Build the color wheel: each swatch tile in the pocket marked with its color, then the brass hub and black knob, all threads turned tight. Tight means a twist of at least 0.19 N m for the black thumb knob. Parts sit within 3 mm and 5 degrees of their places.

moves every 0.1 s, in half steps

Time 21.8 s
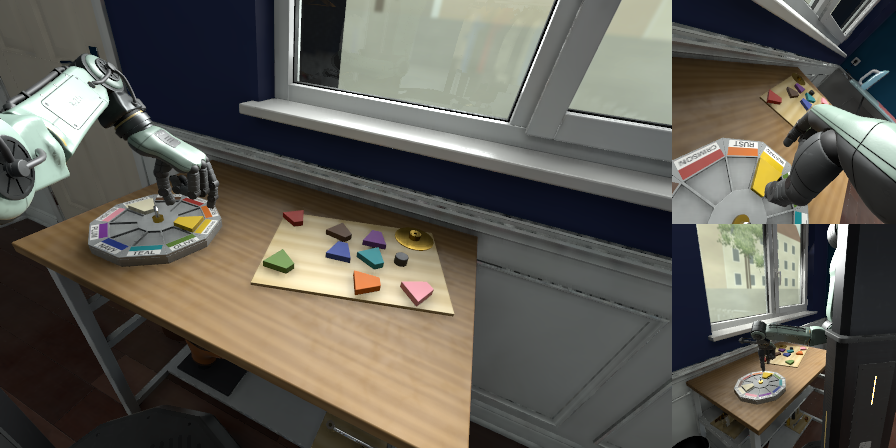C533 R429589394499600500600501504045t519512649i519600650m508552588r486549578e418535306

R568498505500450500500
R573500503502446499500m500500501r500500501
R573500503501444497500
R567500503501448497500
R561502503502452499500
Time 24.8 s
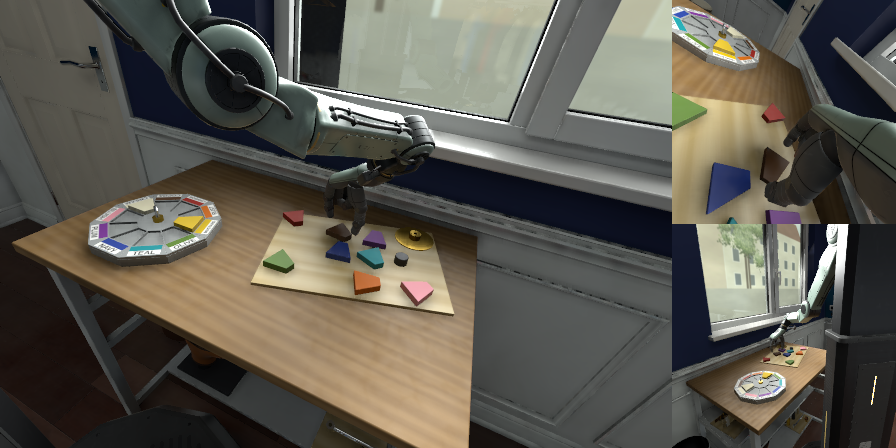C533 R514598401499600500434500575045t519512649i519600650m508552589r486549579e470514336

R500500500
hold
R500504500t500503500i500498500
R500516500t500506500i500496500
R500526500i500496500
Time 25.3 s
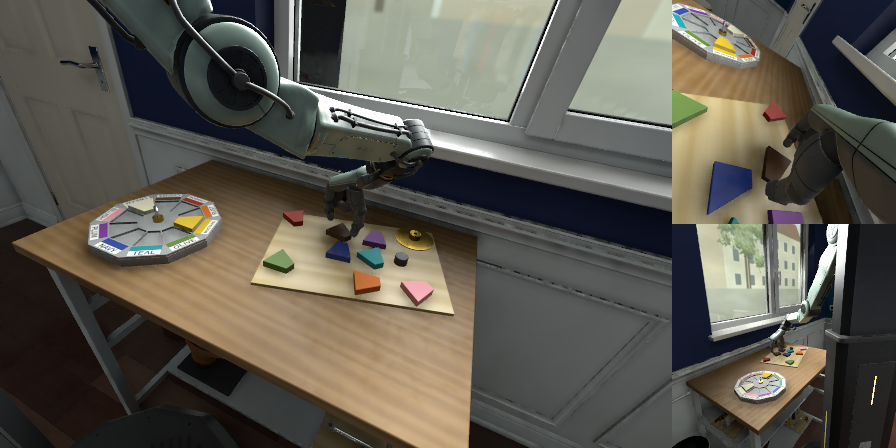C533 R514600401500600500434500575040t519516649i519597650m508552589r486549579e471514336

R500526500t500505500i500495500
R500520500t500504500i500495500
R500510500t500504500i500495500
Rt500503500i500494500
Rt500503500i500494500
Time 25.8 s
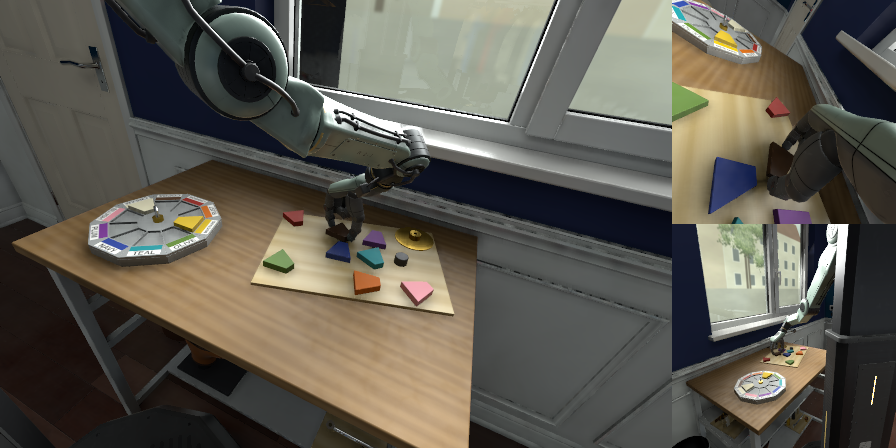C533 R514604401500600500434500575031t519521649i519590650m508552589r486549579e473512337

Rt500499500i500499500
Rt501505499i501495499m500500499
Rt501510498i501491498m500500496r500500496
Rt501513498i501488498
Rm500500496
R500496500t501513498i502487498m500500496r500500497
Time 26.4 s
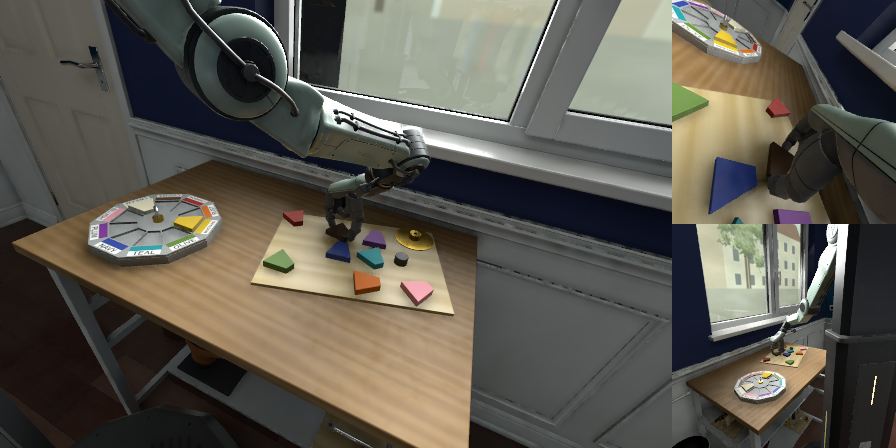C533 R514604401500600500434500575029t519522648i519589650m508552585r486549576e473512337

R500486500m500500496r500500497
R500472500m500500496r500501497
R496448500m500500496r500501497
R489434500500502500500
R471446502500504500500m500500497r500501497
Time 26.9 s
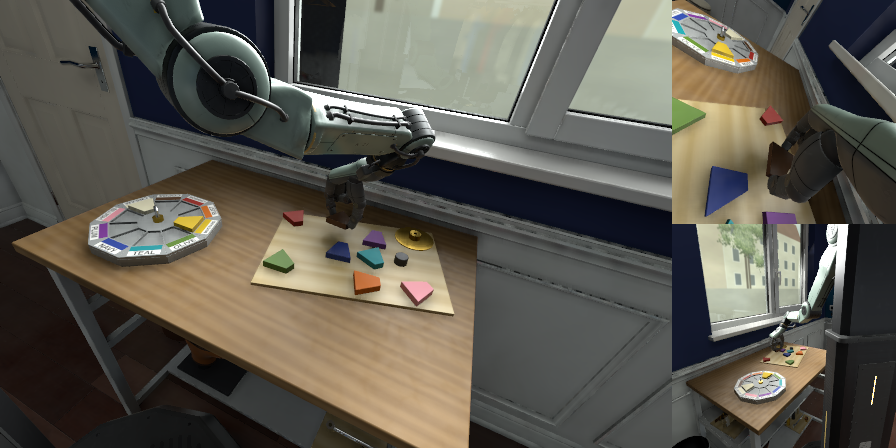C533 R513593401500600500434500575029t519522648i520588650m508552579r486550571e467517334

R446466505500508500500
R421484510498510501500m500501498r500501497
R402496511498512501500
R393502512501514502500
R391502511501514502500
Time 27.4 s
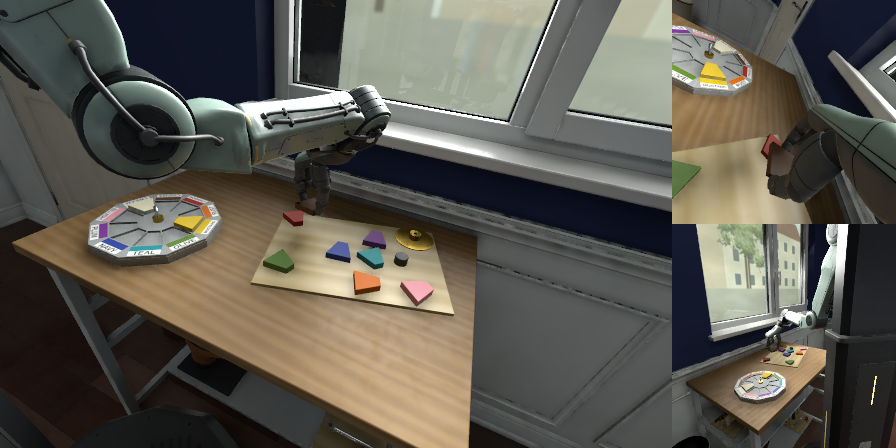C533 R491588403500600500442501582030t519522648i520588650m508553576r486551567e448528326

R391500511501512502500
R392500512501512502500
R393502512501514502500
R393502512501514502500
R393500512503512501500
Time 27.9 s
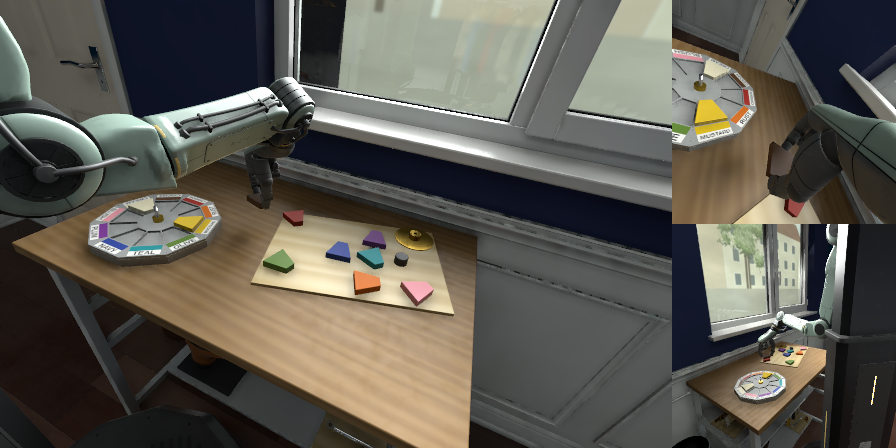C533 R461588406500600499453501588030t519522648i520588650m508553576r486551567e428534313

R393500512502512499500
R393500510501512502500
R393500510501512502500
R393500512501512502500
R393500512503512501500
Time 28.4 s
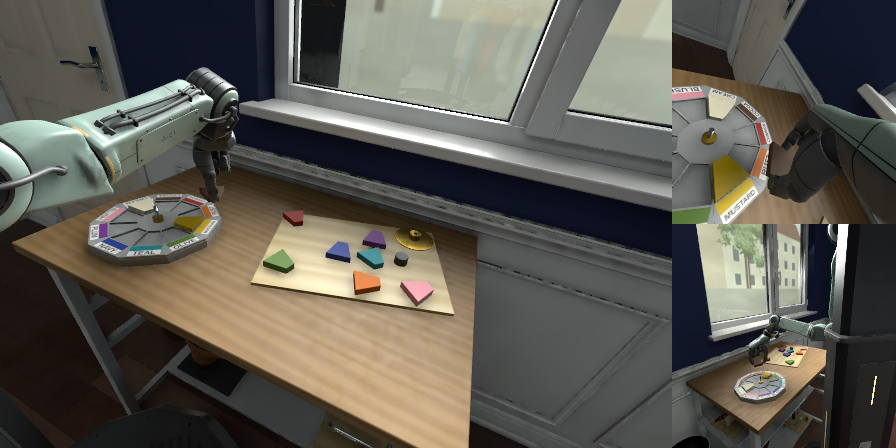C533 R432588409500600499464501593029t519522648i520588650m508553576r486551567e420535302

R393500512503514501500
R395502511501514502500
R410500510501512502500
R426500508501510502500
R453500507501506502500
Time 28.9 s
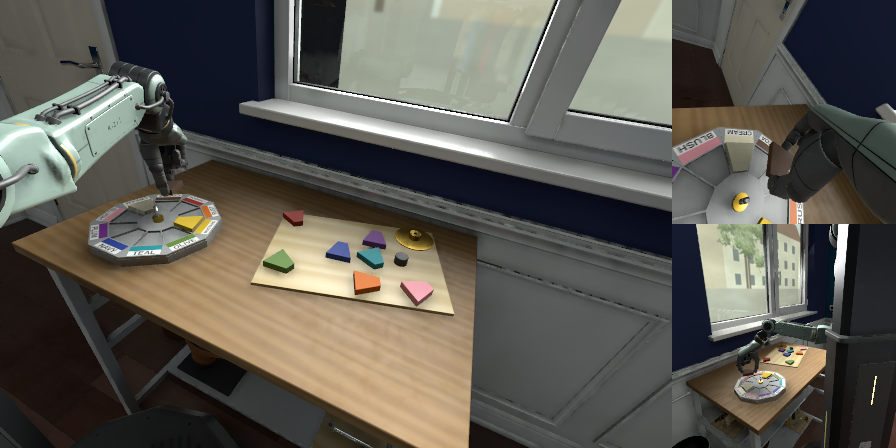C533 R406588412500600499476501597029t519522648i520588650m508553576r486551567e420535298

R476500505
R492500501
hold
hold
R501510497500502500500
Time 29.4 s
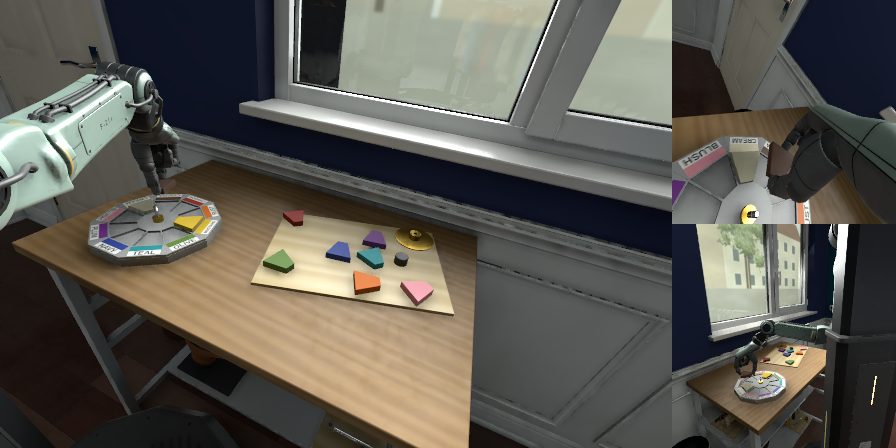C533 R402588412500600500477500597029t519522648i520588650m508553576r486551567e420535298

R501524497500504500500
R501536497
R500540500
R500536500
R500526500
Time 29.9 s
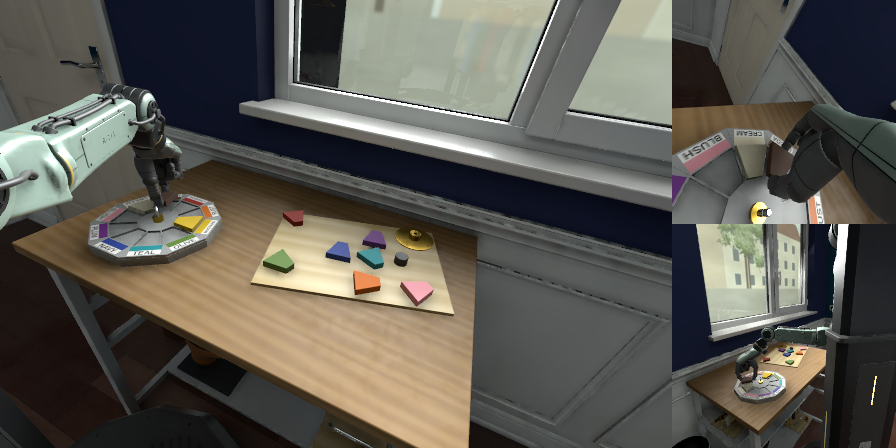C533 R402597412500600500478500598029t519522648i520588650m508553576r486551567e420535298

R500518500
R500512500
hold
hold
hold
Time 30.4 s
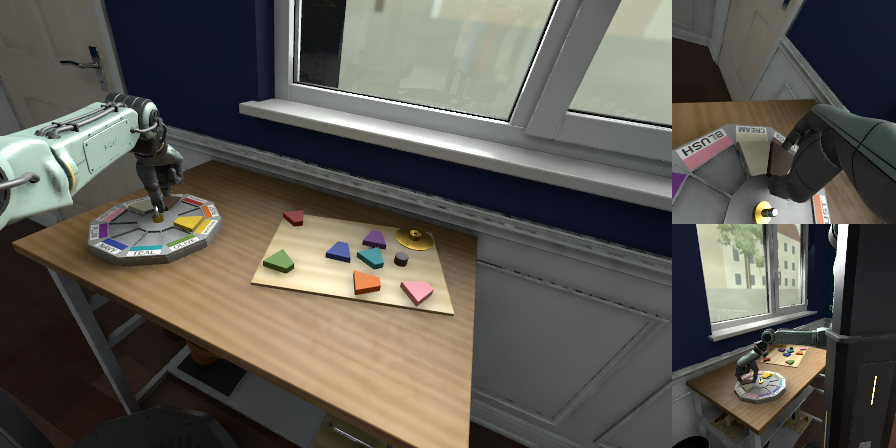C533 R402600412500600500478500598029t519522648i520588650m508553576r486551567e420535298

R500500500500498500500t501506499i501494499
Rt499500500i500499500
Rt500499500i500501500
hold
Rt500499500i500501500
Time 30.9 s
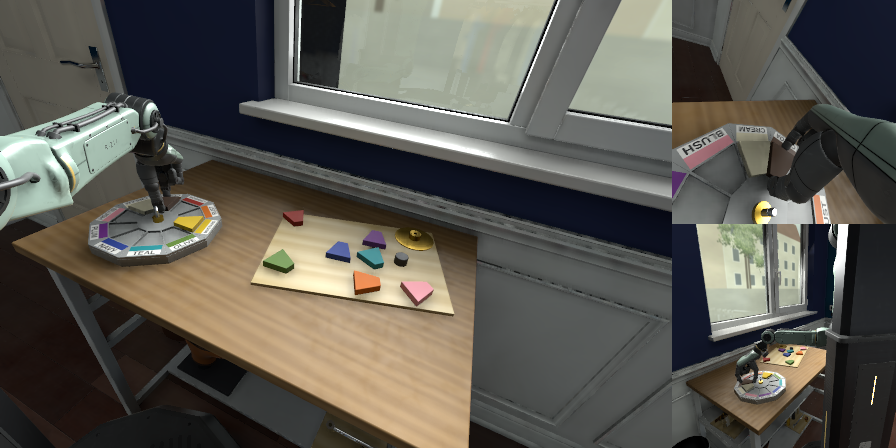C533 R402600412500600500477500597032t519521648i520590650m508553576r486551567e420535298

R500496500i500501500
R500486500t500495500i500505500m500500501r500500501
R500476500500502500500t500492500i500509500m500499506r500498506
R502458499m500500507r500497508
R506444500m500500507r500498508
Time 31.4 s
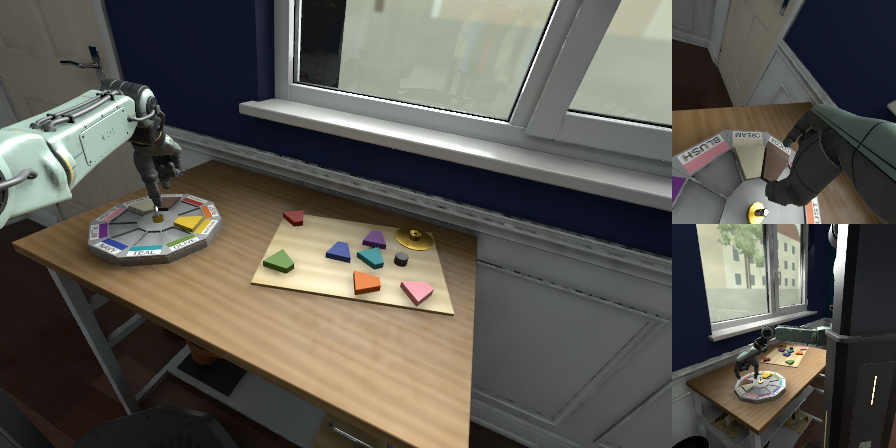C533 R403593412500600500478500598044t519513648i520599650m508553582r486548574e420535298

R523458500500498500500m500500507r500500506
R543482501500496500500m500500506r500500504
R569494502500496500500
R588498502500496500500
R598500500499496498500r500500501
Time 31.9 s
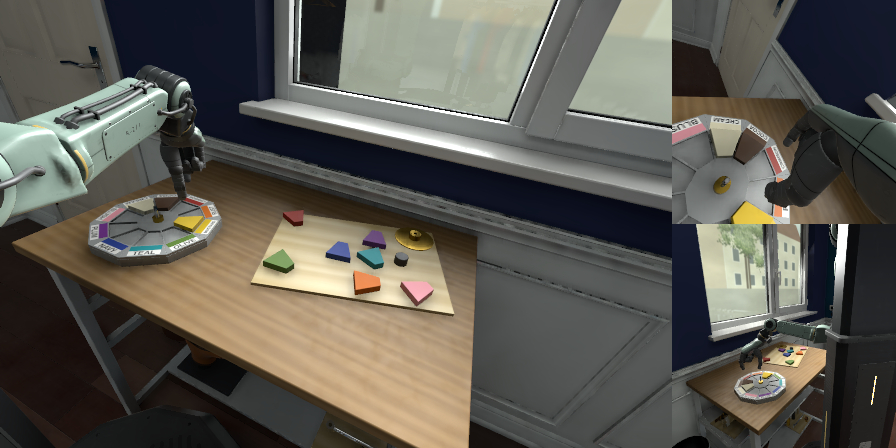C533 R420589412499600500475499597045t519512648i520599650m508553589r486548579e419535299

R601500501499494498500
R601500503
R603500502499496498500
R603502500497494499500
R601500501499494498500
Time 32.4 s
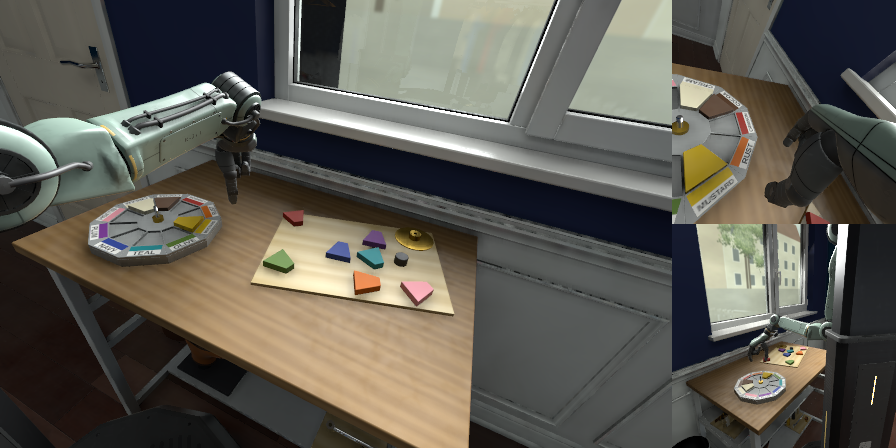C533 R448589413499600500470500595045t519512648i520599650m508553589r486548580e422535308

R601500503499496498500
R601500501499496498500
R601506501499494498500
R599516502
R588530502500496500500
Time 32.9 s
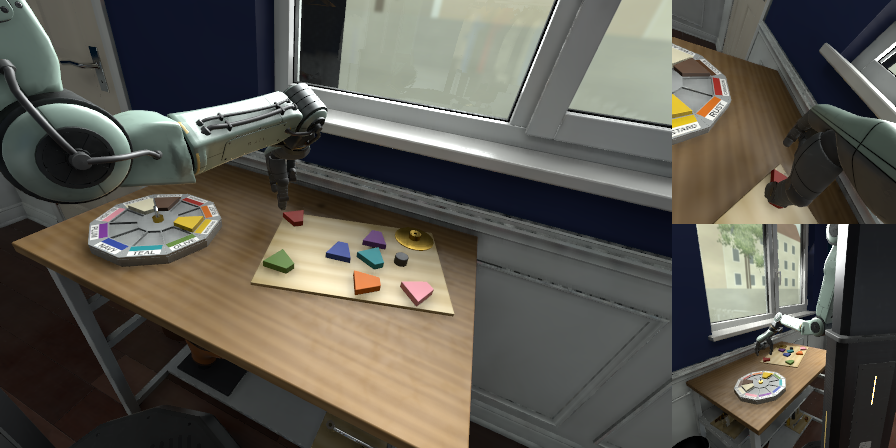C533 R476591413499600500465500594045t519512648i520599650m508553589r486548580e434532320

R571540501500496500500
R545532500499498498500
R522518501
R506508500
hold
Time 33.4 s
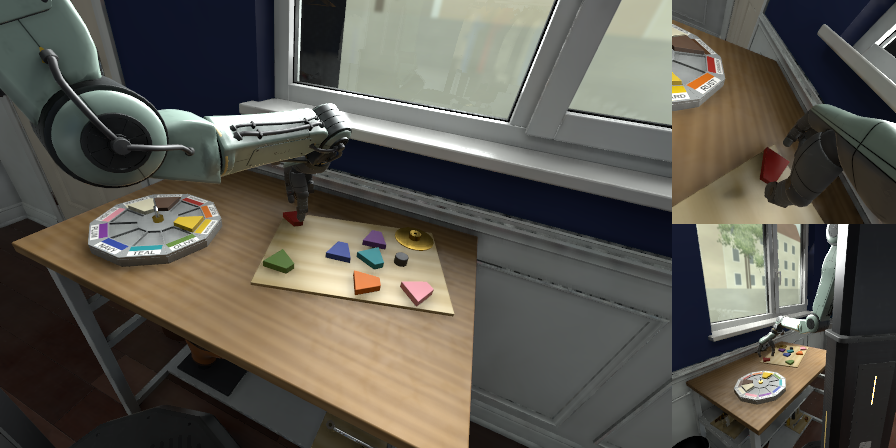C533 R484598413500600500464500593045t519512648i520599650m508553589r486548580e442529325

hold
R500514500t501503500i500498500
R500526500500498500500t501506500i500495500
R500526500
R500522500t500505500i500495500
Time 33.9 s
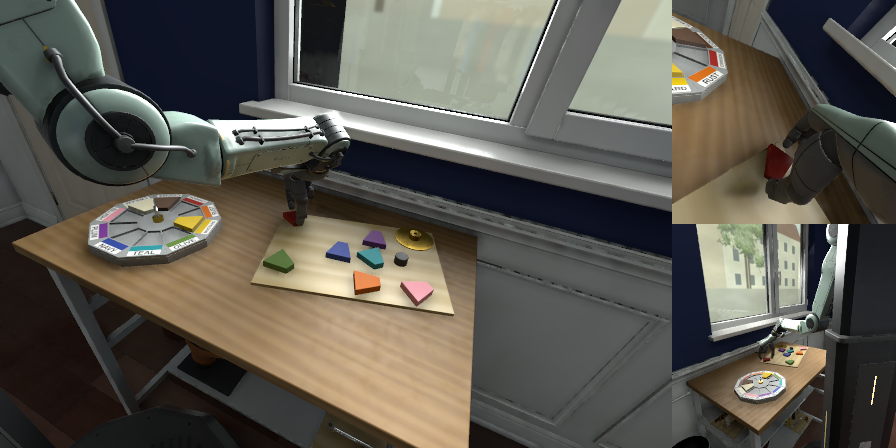C533 R484603413500600500463500593038t520517648i520595650m508553589r486548580e442529326

Rt500504500i500495500
R500504500t500504500i500495500
Ri500495500
Rt500503501i500495500
Rt500500501i500498500
Rt500505499i500495499m500500499r500500498
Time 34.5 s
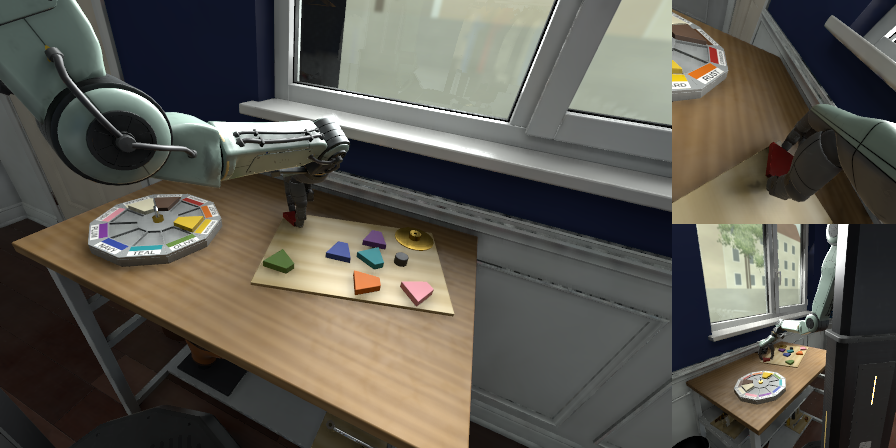C533 R484604413500600500463500593032t520520649i520589650m508553589r486548580e443529326

Rt501511498i501490498m500500496r500500496
Rt501513498i501489498
Rt501513498i502487498m500500496r500500496
Rm500500496r500500497
R500498500m500500496r500500497
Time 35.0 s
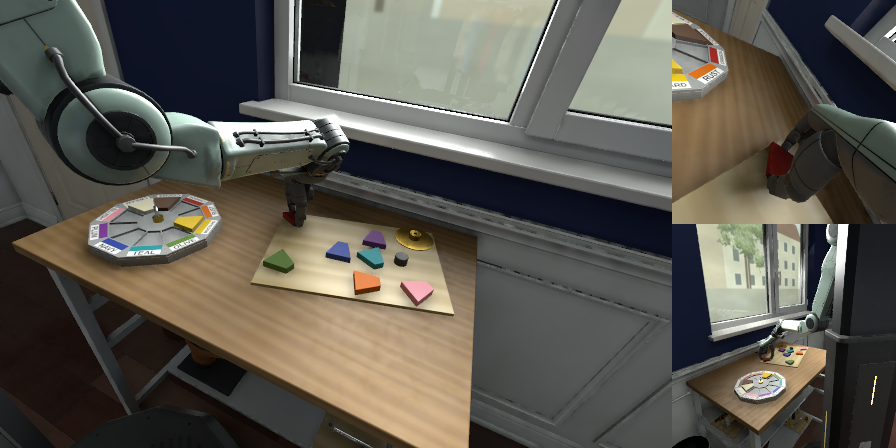C533 R484604413500600500463500593030t520522648i520588650m508553583r486548574e443529326

R500488500m500500496r500501497
R499474498
R497448499500502500500m500500496r500501497
R492430501500504500500
R472442500500510500500m500501497r500501497
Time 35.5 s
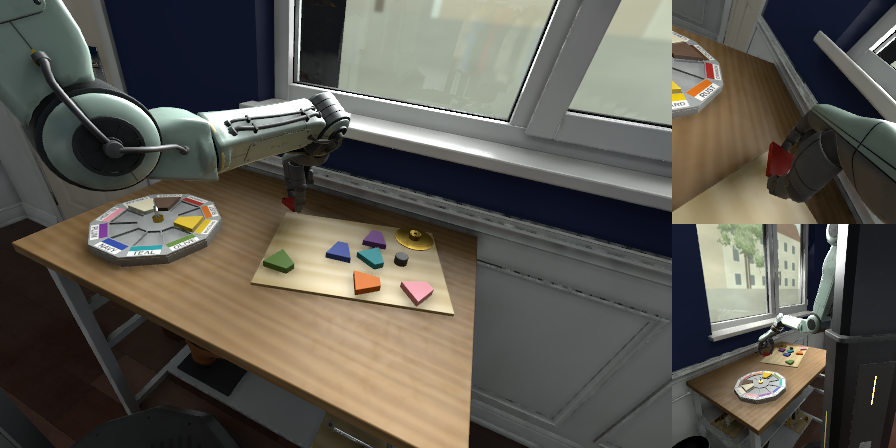C533 R483591413500600501466500594030t520522648i520588650m508553577r486550570e441530324

R450466497498518501500
R427484497498524501500
R408494500500528500500m500500499r500502499
R399500499502528499500
R399502497502528499500
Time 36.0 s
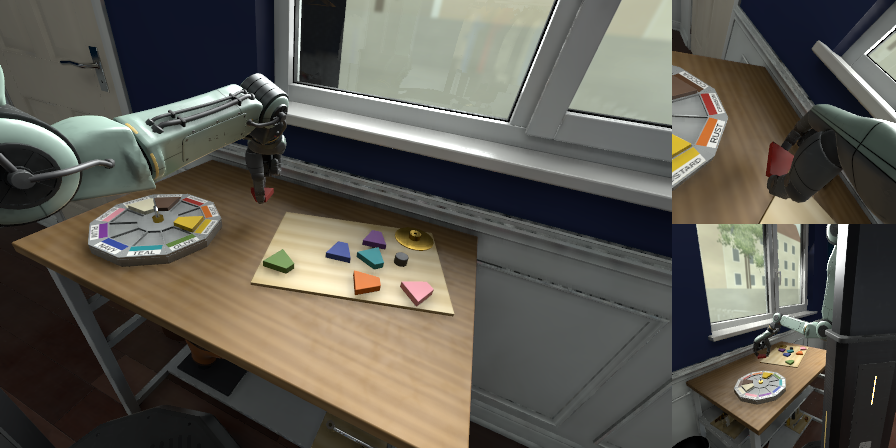C533 R460588413501600500489500599030t520522648i520588650m508554576r486552567e426534311

R399502497501530502500
R401500496501530502500
R403500497501528502500
R408500498501526502500
R410500499501526502500
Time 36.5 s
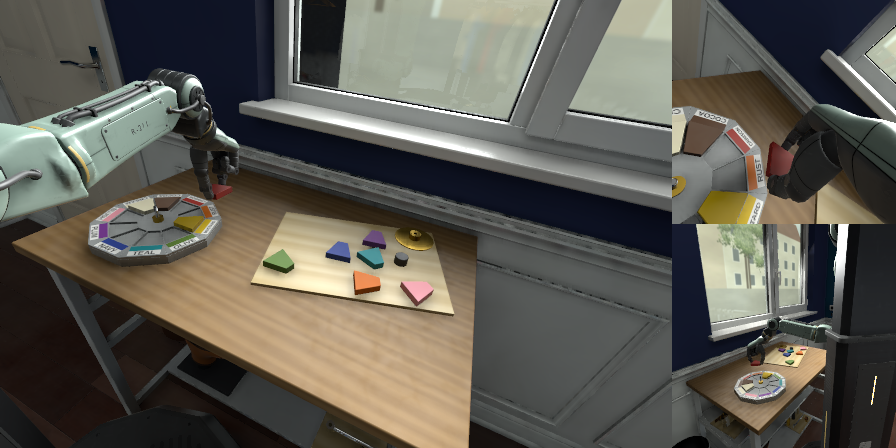C533 R433589412500600500516500599030t520522648i520588650m508554576r486552567e419535297

R412500498501526502500
R418500498501526502500
R427500497501526502500
R442500498501520502500
R466500500501512502500
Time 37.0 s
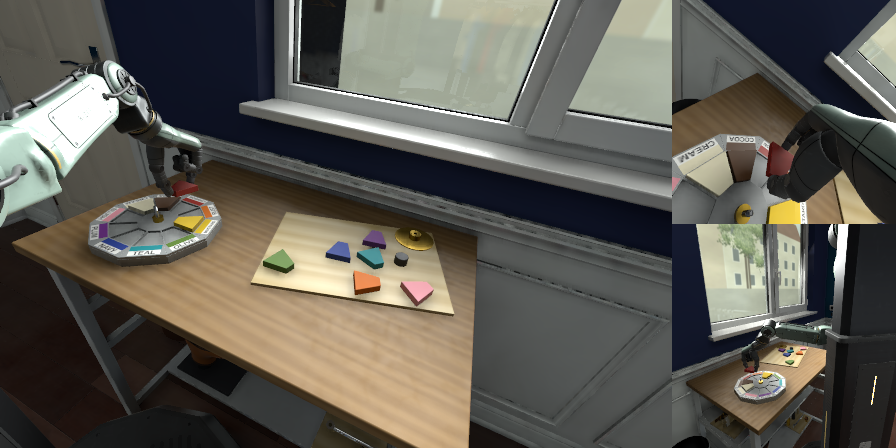C533 R414588411500600501537499593030t520522648i520588650m508554576r486552567e420535296

R487500500
hold
R500500500498500501500
hold
hold
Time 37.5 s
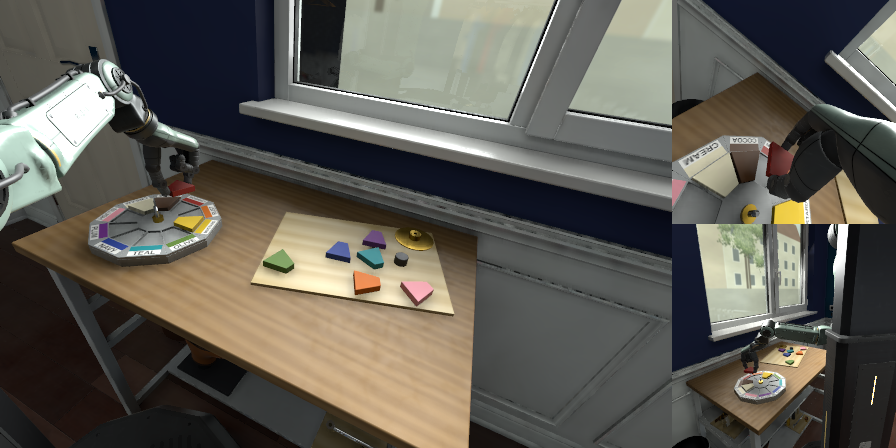C533 R413589411500600500538500592030t520522648i520588650m508554576r486552567e420535297

R500510500
R502522499
R502534499
R500542500
R500536500
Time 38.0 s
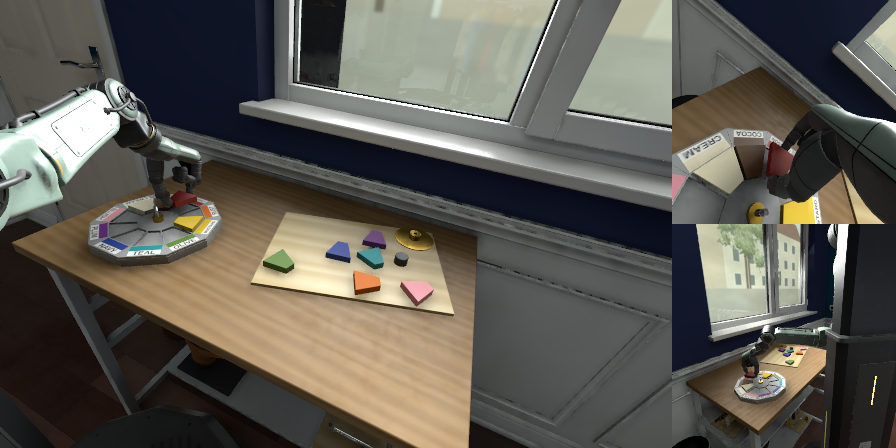C533 R413597411500600500538501592030t520522648i520588650m508554576r486552567e420535297

R500526500
R500518500
R500512500
hold
hold
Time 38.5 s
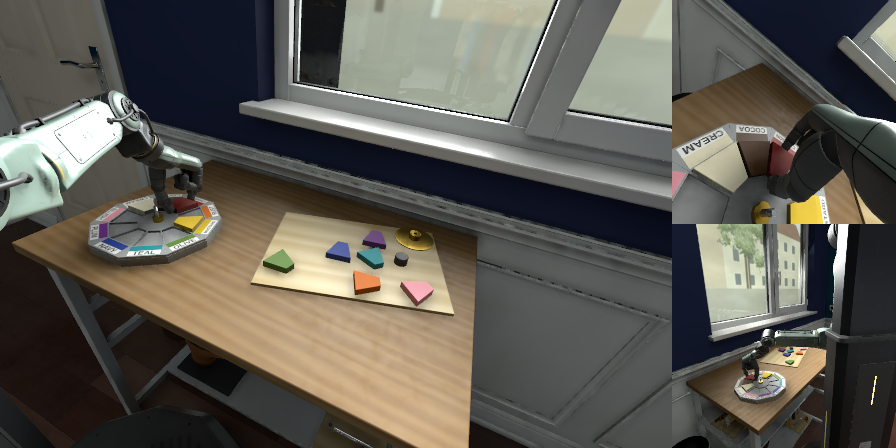C533 R413600411500600500538500592030t520522648i520588650m508554576r486552567e420535297

hold
R500500500500502500500t500507499i500494499
R500500500500504500500t500501500i500499500
Rt500499500i500501500
hold
R500498500t500499500i500501500
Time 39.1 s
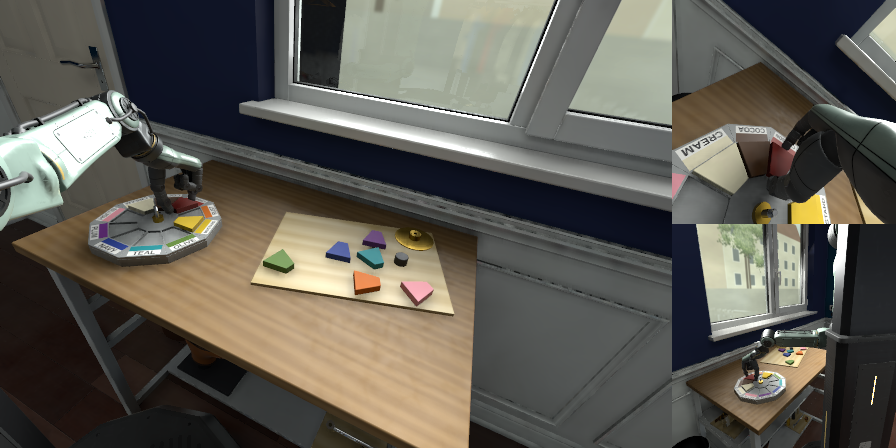C533 R413600411500600500540500592032t520520648i520590650m508554576r486552567e420535297

R500496500t500499500
R500486500500498500500t500496500i500504500
R501476497m500500501r500499501
R502458499t500498500i500504500m500499507r500498505
R506446498r500497508
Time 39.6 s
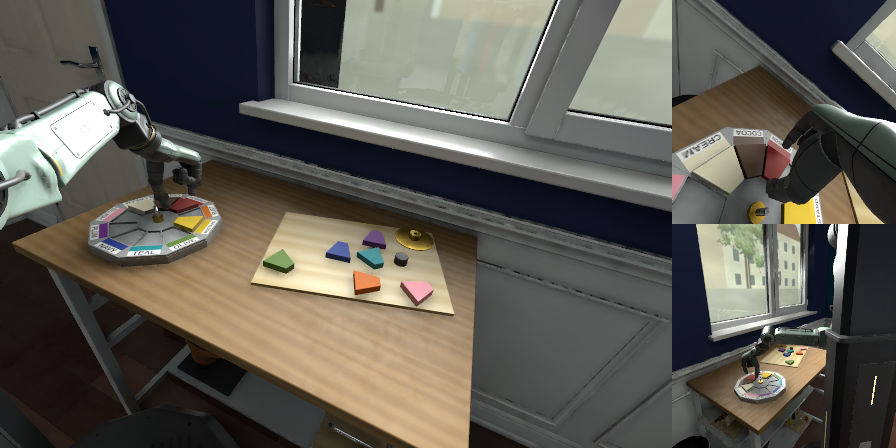C533 R413596411500600500539500592038t519517648i520594650m508554576r486551568e420535297

R523458494500504500500m500500507r500497508
R545480488500510500500m500500507r500499506
R570494481500514500500m500500506r500500504
R588500474500516500500r500500503
R600500471500518500500m500500502
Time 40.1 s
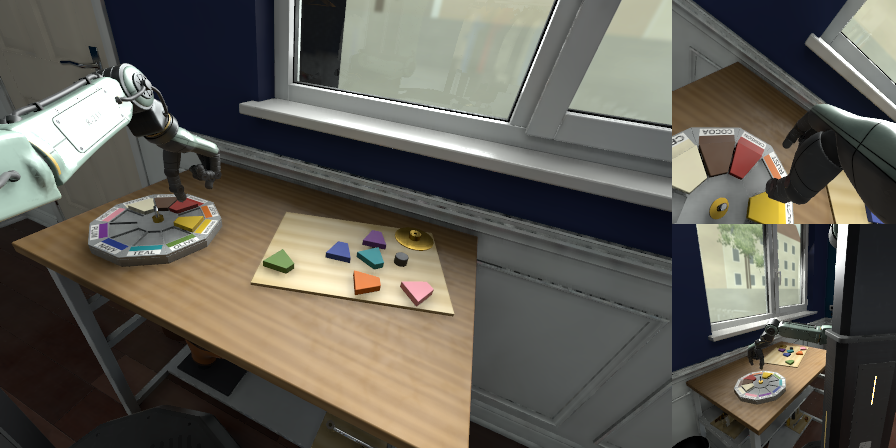C533 R428589407499600500548500588038t520517648i520595650m508553588r486549579e420534292

R604500470499520498500
R604502470499520498500
R604500470499518498500
R606500469499518498500
R604500470499520498500
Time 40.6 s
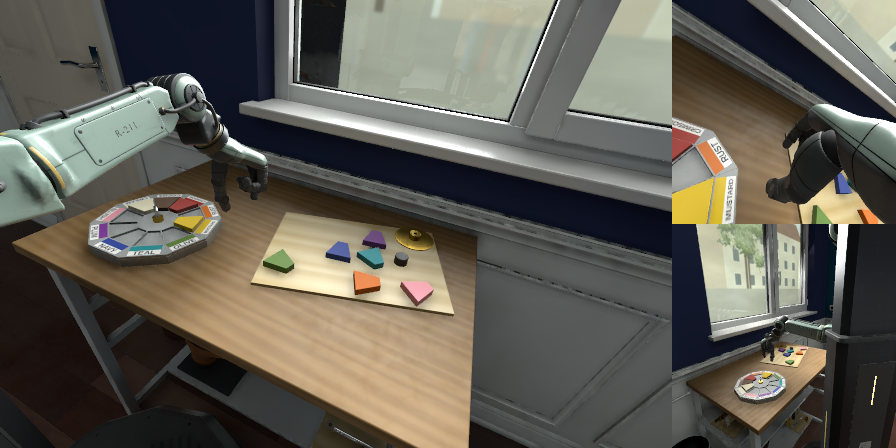C533 R454589400498600500561501579038t520517648i520595650m508553589r486548580e416534290

R605500472499520496500
R607500471499518496500
R606500469499518498500
R604502470499520498500
R605500472499520496500
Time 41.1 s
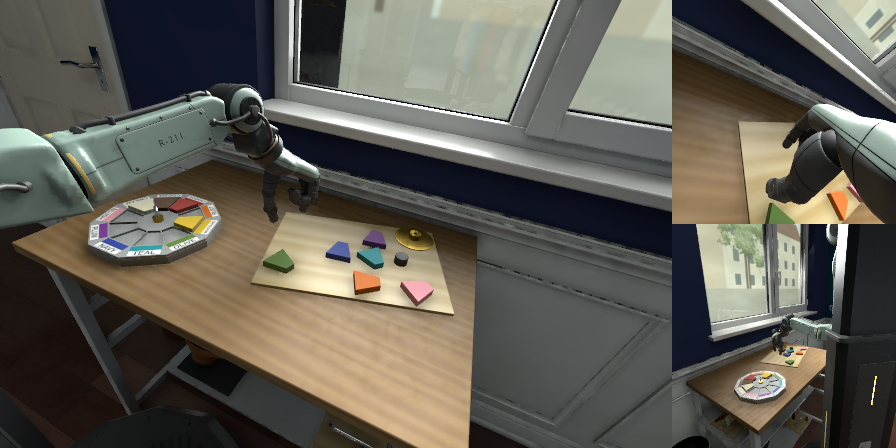C533 R483589392498600500574501567038t520517648i520595650m508553589r486548580e416535297

R607500471499518496500
R607500471499518498500
R605500472499518498500
R605506472499520498500
R603516473499520498500
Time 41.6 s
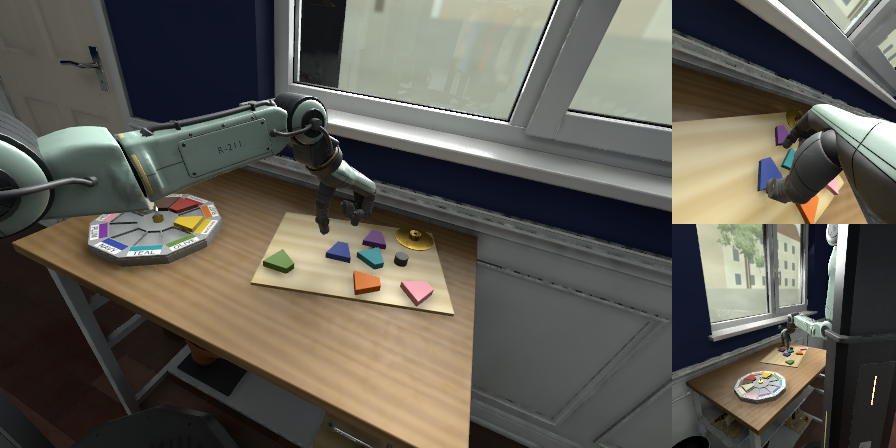C533 R512589384499600500585501553038t520517648i520595650m508553589r486548580e426534307

R591530475499518498500
R573540479499514496500
R546534487499510496500
R523520494499506498500
R508508499
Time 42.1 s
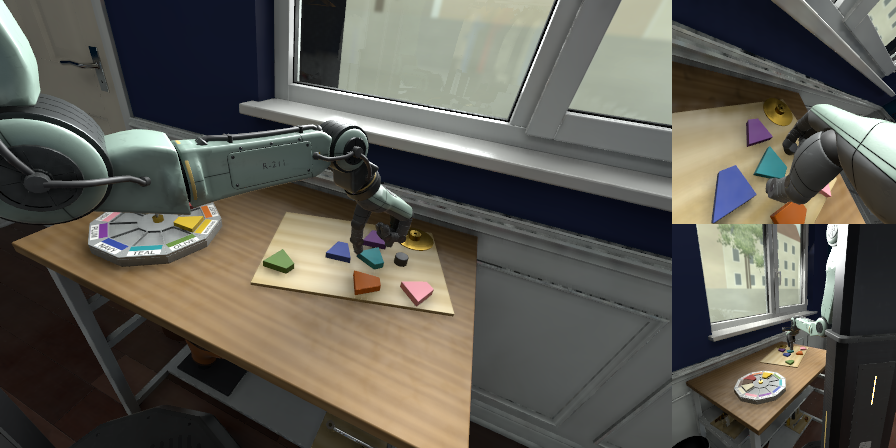C533 R531597378499600500591501541038t520517648i520595650m508553589r486548580e435533313

hold
hold
hold
R500514500t500503500i500497500
R500528500t500505500i500495500
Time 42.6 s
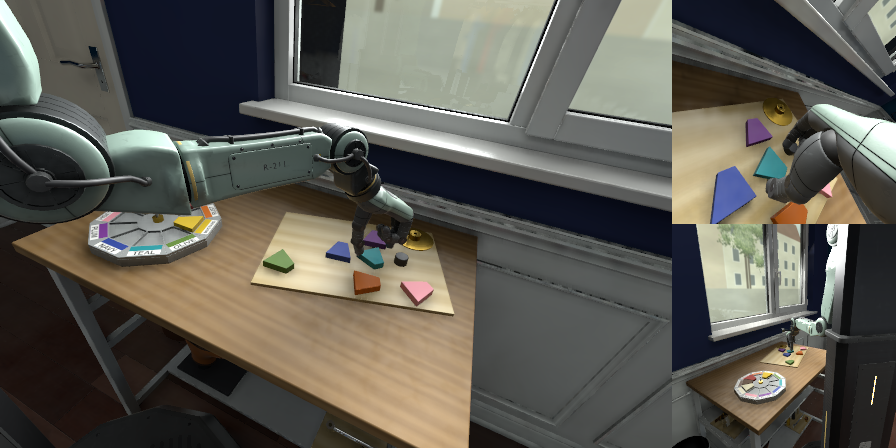C533 R532599378500600500591500541037t520518648i520595650m508553589r486548580e436533313

R500528500
R500522500t500504500i500495500
R500512500t500503500i500495500
R500504500t500503500i500495500
Rt500503500i500495500
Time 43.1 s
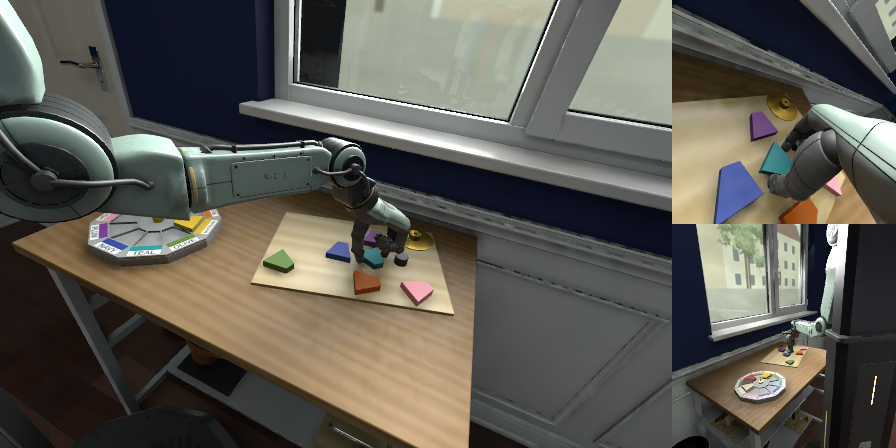C533 R532604378500600500591500541026t520524649i520586650m508553589r486548580e436533313

Rt500504500i500495500
Rt500504500i500495500
Rt500502500i500497500
Rt500507499i501493498m500500498r500500498
Rt501512498i502488497m500499496r500500496
R500498500
R500488500t501514497i501488497m500500496r500500496
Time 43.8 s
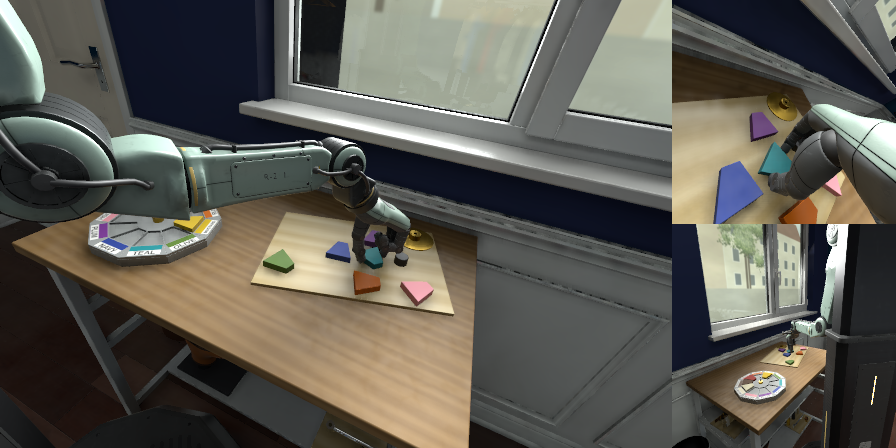C533 R532604378500600500591500541022t520526649i520582650m508552586r486548576e436533313

R500474500m500500496r500500497
R497450499500498500500m500500496r500500497
R491432499500496500500m500500496r500501497
R475442501500486500500
R456464501500472500500m500500496r500501497
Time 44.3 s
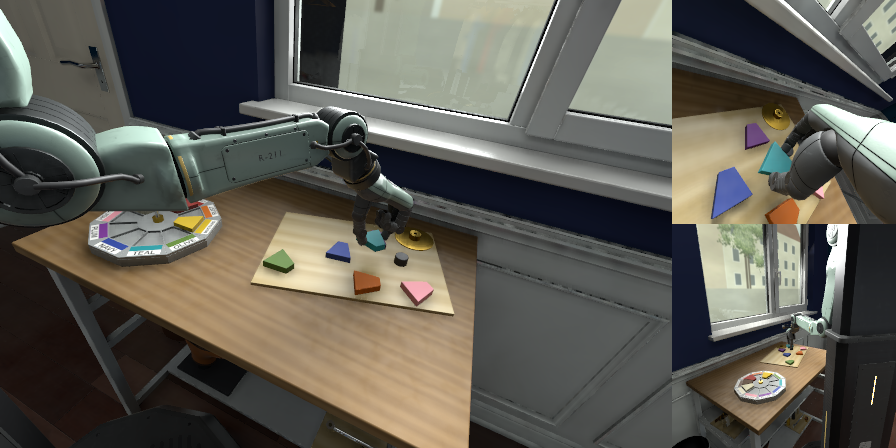C533 R529591378500600500589500546022t520527648i520583650m508552580r486549571e433533311

R436482500500456500500
R421496499499446503500m500501497r500501497
R415502500499440503500
R411502501501436502500
R411502501501436502500m500501499r500502499
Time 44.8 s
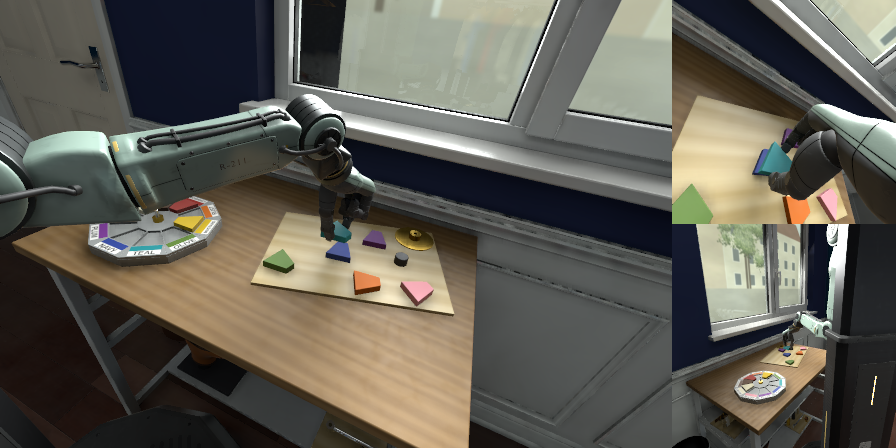C533 R508588378501600499556500583022t520527648i520583650m508553576r486550568e423535304

R411502501501436502500
R411500501501436502500
R410500499501436504500
R410502499501436504500
R413502500499436503500
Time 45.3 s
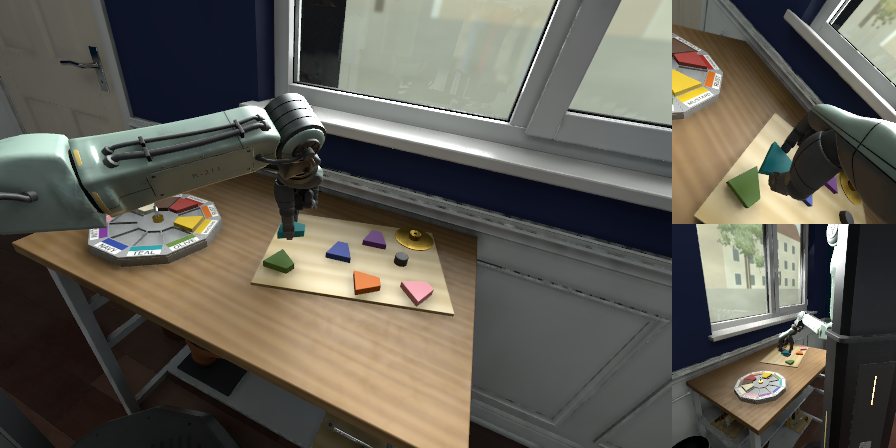C533 R483588378501600500499500600023t520527648i520583650m508554576r486552567e417535300

R411502501499436503500
R411502501500436504500
R410502499500436504500
R411500501501436502500
R411500501501436502500
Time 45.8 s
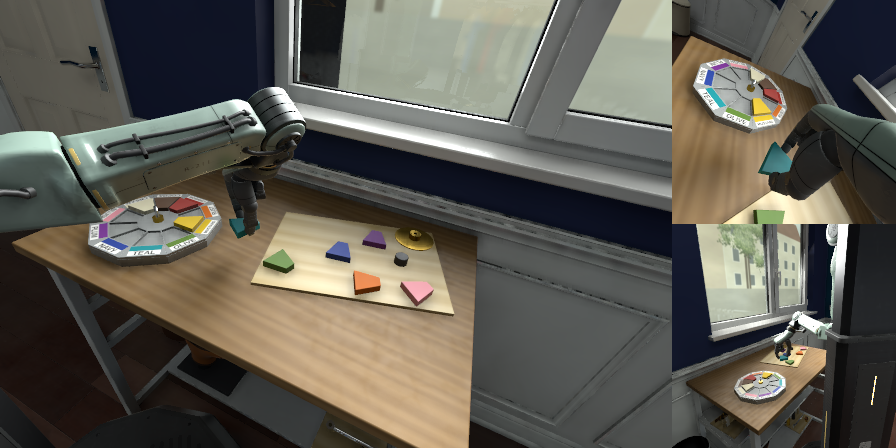C533 R459588378501600500442501581023t520527648i520583650m508554576r486552567e416535299

R411502501499436503500
R411502501499436503500
R411500501499436503500
R410500499499436503500
R410502499499438503500
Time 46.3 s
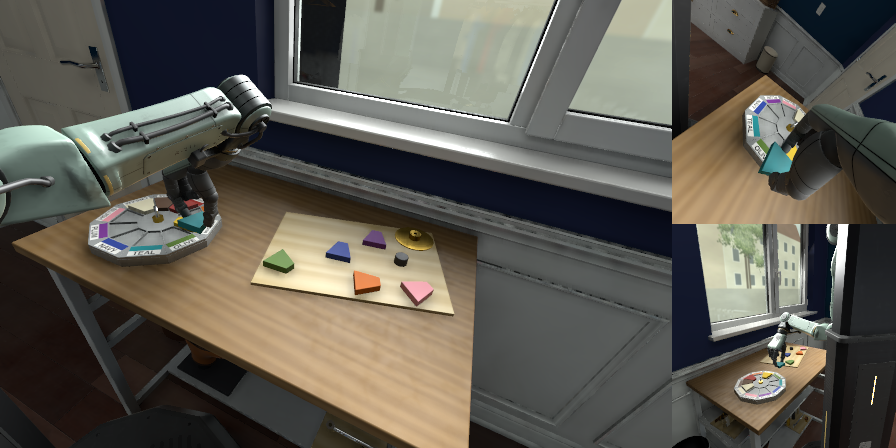C533 R435588378501600500406501533023t520527648i520583650m508554576r486552567e418535300

R411502501499438503500
R413500502499440503500
R423500501500448504500
R436500500500458504500
R460500500499474503500
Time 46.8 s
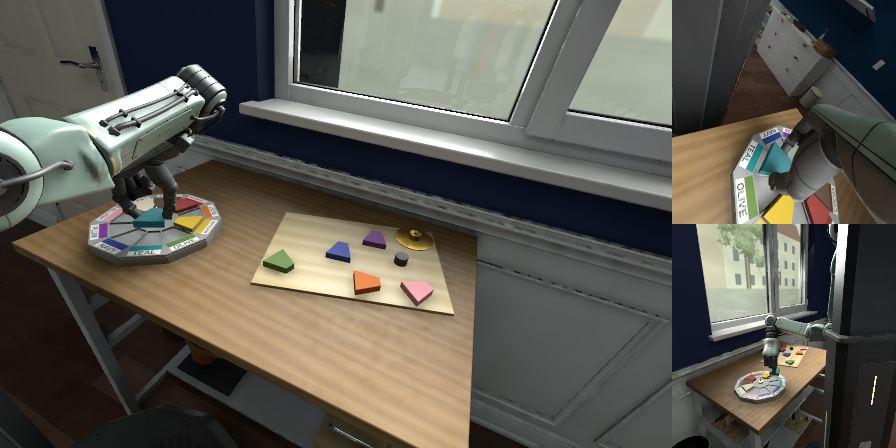C533 R413588378501600500402501483023t520527648i520583650m508554576r486552567e420535305

R481502501499488503500
R494502500
R498500501
hold
hold
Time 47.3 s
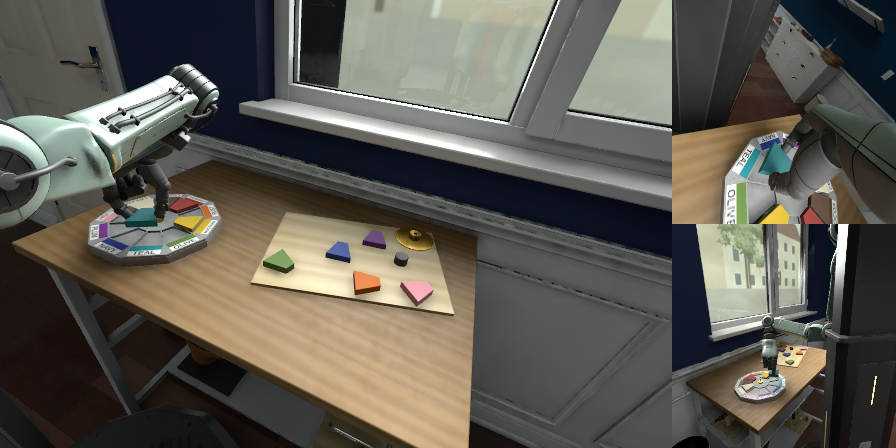C533 R410588378500600500403500477023t520527648i520583650m508554576r486552567e421535306

R498512501
R498524501
R500536500
R500542500
R500538500
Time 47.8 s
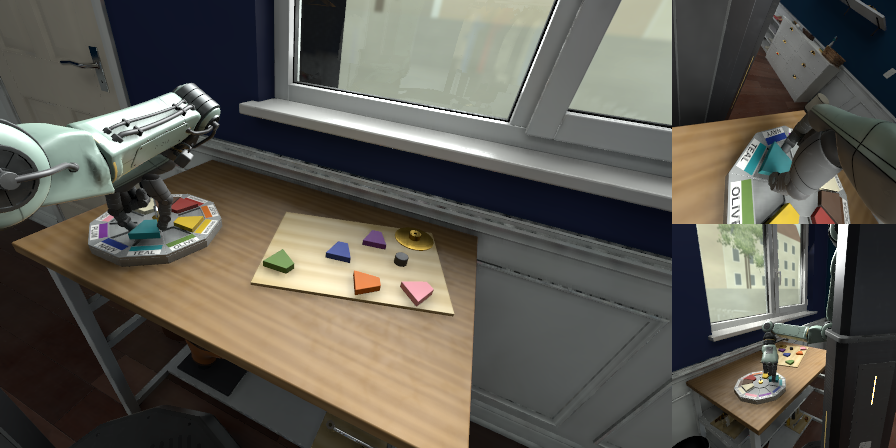C533 R410597378499600499403499477023t520527648i520583650m508554576r486552567e421535307

R500528500
R500518500
R500510500
R500506500
hold
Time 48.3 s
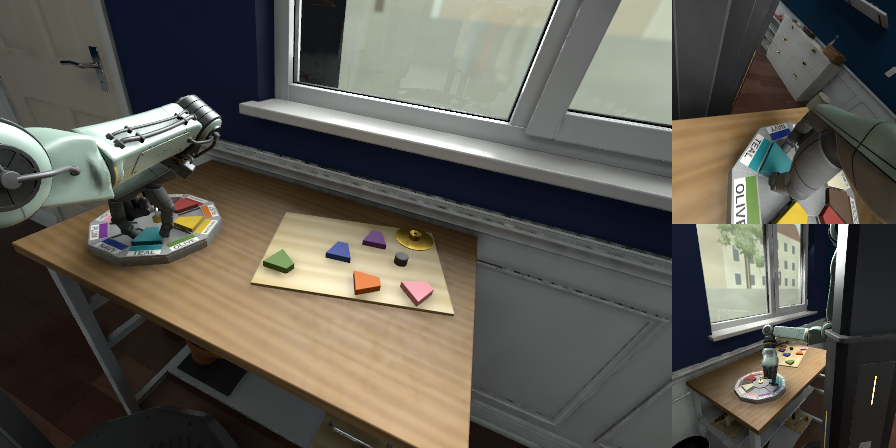C533 R410601378500600500403500477023t520527648i520583650m508554576r486552567e421535307

hold
hold
R500498500500502500500t500506499i501494499
Rt500499500i500499500
R500500500500502500500i500501500
hold
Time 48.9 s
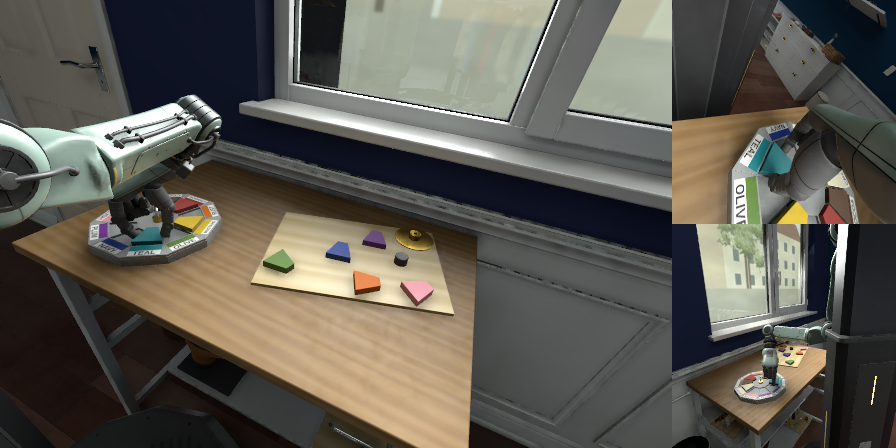C533 R410601378500600500402500479025t519525648i520583650m508554576r486552567e421535307

R502498499t501500500i500501500
R502496499t500499500i500501500
R500488500500498500500t500495500i500505500m500500501r500500501
R500476500t500492500i500510500m500499506r500498505
R500456500t500490500i500512500m500498509r500499506
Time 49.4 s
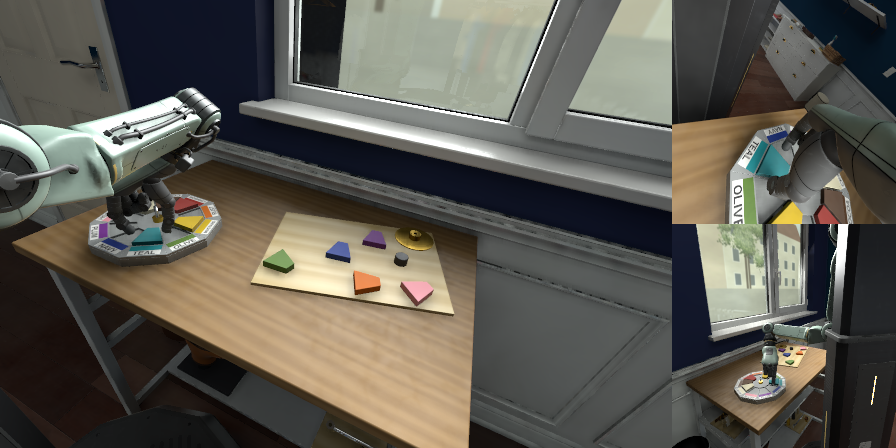C533 R410597378500600500402500478034t519519648i520592650m508553579r486551570e421535307

R504442500500502500500t500492500i500510500m500498509r500499506
R522456501500510500500m500500507r500499506
R541480502500520500500m499501505r500498505
R565494504500534500500r500498505
R585498505499548498500m500500502
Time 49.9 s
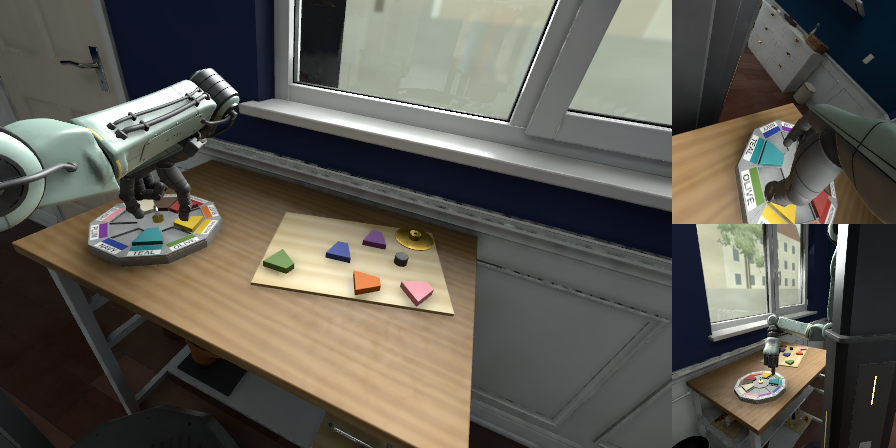C533 R421589379499600500400499498044t519513648i520599650m508553589r486549579e421535305

R597500503497554499500
R601502501499558498500
R601502503499560498500
R601502503499560498500
R602500505499558498500
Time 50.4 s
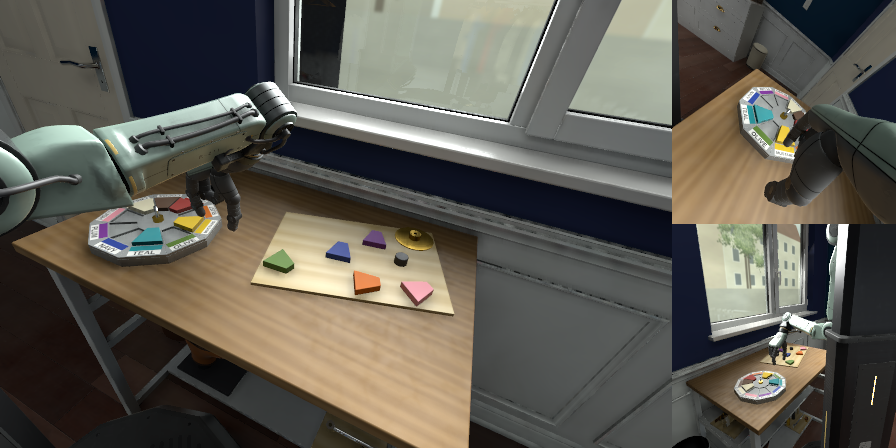C533 R449589380498600500414499551044t519513648i520599650m508552590r486548580e422535304

R602500505499558498500
R602500505500558496500
R602500505500560496500
R602500505499560498500
R601500503499558498500
